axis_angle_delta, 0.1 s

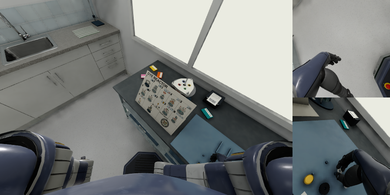R 142 -405 843, 0 0 -100, 90 -43 0, 8, tips 16 37 123, 25 59 125, 7 60 125, -10 41 58, -21 40 52. L 29 468 594, -38 -44 -81, -38 -72 57, 96, tips 15 12 123, 21 -106 124, 4 -106 125, -13 -107 122, -28 -104 102. Base. Camera 102 4 1571, 57 2 -82, 4 -100 0

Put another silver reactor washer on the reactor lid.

right position: 0.7 0.1 0.3; rotation: 0.53 0.37 -0.77 0.1; gripper: 0.0; thumb: 0.2 1.6 -0.6; index: -0.2 -0.9 -0.3; middle: -0.1 -0.9 -0.4; ring: 0.0 0.0 0.0; little: 0.0 0.0 0.0
left position: 0.0 0.0 0.0
base: 0.0 0.0 0.0
